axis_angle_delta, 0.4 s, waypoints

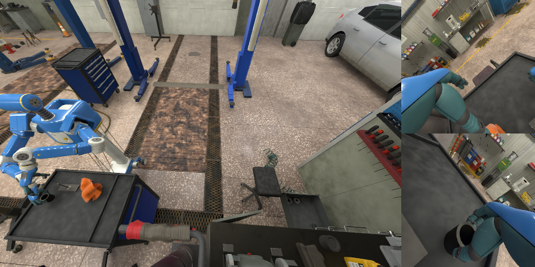R 577 27 1107, 0 0 -100, 96 27 0, 50, tips 15 11 124, 21 76 125, 4 76 125. L 546 257 1407, 0 0 -100, -100 0 0, 96, tips 15 12 123, 21 -106 124, 4 -106 125. Base. Camera 740 1270 2273, -60 -3 -80, -6 100 1

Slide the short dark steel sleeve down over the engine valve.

right position: -0.2 0.2 4.7; gripper: 3.6; thumb: 0.2 3.2 -0.7; index: -0.1 -2.1 -0.5; middle: 0.1 -1.0 -0.3
left position: 0.0 0.0 0.0; rotation: 0.68 -0.73 0.02 0.1
